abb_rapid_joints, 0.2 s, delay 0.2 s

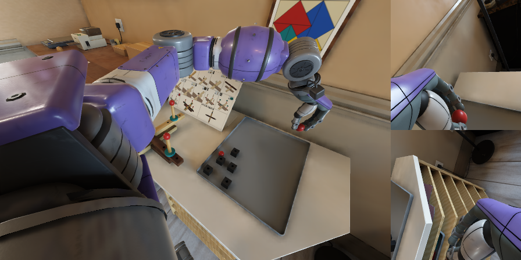R joints -32 37 -18 133 -144 4 -99, 171 -53 12, 23 96 -15, 70 -27 -66, 4, tips 15 37 125, 21 56 125, 4 56 125, -12 57 122. L joints 128 57 -93 100 77 -57 27, 600 208 216, 0 0 -100, -93 37 0, 17, tips 15 -29 124, 24 -61 126, 6 -61 125, -10 -42 56. Torso joints 327. Base. Head 63 44. Camera 151 73 511, 33 64 -70, 89 -46 0
T_ROB_R: MoveAbsJ [-32.0,36.7,-18.2,132.5,-144.4,4.5,-98.9], vmax, fine, tool0;
T_ROB_R: g_MoveTo 4.3;
T_ROB_R: Set_thumb [15.0,37.0,124.6];
T_ROB_R: Set_index [21.2,56.3,125.0];
T_ROB_R: Set_middle [3.8,56.4,125.1];
T_ROB_R: Set_ring [-12.4,56.9,121.6];
T_ROB_L: MoveAbsJ [128.0,56.6,-93.1,100.0,77.1,-56.8,26.6], vmax, fine, tool0;
T_ROB_L: g_MoveTo 16.9;
T_ROB_L: Set_thumb [14.7,-28.9,124.2];
T_ROB_L: Set_index [23.8,-60.9,125.9];
T_ROB_L: Set_middle [6.0,-60.6,125.2];
T_ROB_L: Set_ring [-9.9,-42.1,56.1];
Set_torso [327.5];
Set_base [0.0,0.0,0.0];
Set_head [62.8,44.0];

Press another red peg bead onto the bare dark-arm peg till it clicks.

T_ROB_R: MoveAbsJ [-32.0,36.6,-18.2,132.5,-144.5,4.5,-98.9], vmax, fine, tool0;
T_ROB_R: g_MoveTo 3.9;
T_ROB_R: Set_thumb [15.6,37.9,124.1];
T_ROB_R: Set_index [21.2,56.2,124.8];
T_ROB_R: Set_middle [3.7,56.6,125.1];
T_ROB_R: Set_ring [-12.4,57.2,121.6];
T_ROB_L: MoveAbsJ [127.9,56.6,-93.0,100.0,77.1,-56.7,26.5], vmax, fine, tool0;
T_ROB_L: g_MoveTo 1.7;
T_ROB_L: Set_thumb [16.0,-38.8,121.7];
T_ROB_L: Set_index [23.3,-55.0,123.9];
T_ROB_L: Set_middle [6.0,-57.2,123.9];
T_ROB_L: Set_ring [-9.9,-42.1,56.0];
Set_base [-5.4,17.1,7.8];
